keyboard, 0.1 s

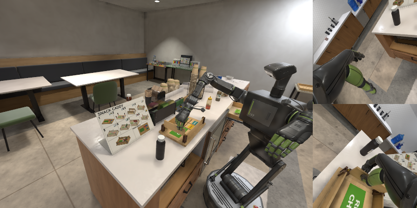R 202 565 792, -11 99 -1, -64 -8 -76, 1, tips 15 39 124, 24 55 125, 6 55 125, -10 43 56, -22 42 51. L 530 386 419, 0 100 -1, 95 0 31, 96, tips 15 12 123, 21 -106 124, 4 -106 125, -13 -107 122, -28 -104 102. Base. Camera 888, 2 43 90, 100 -4 0

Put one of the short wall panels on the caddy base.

R> f5 x1
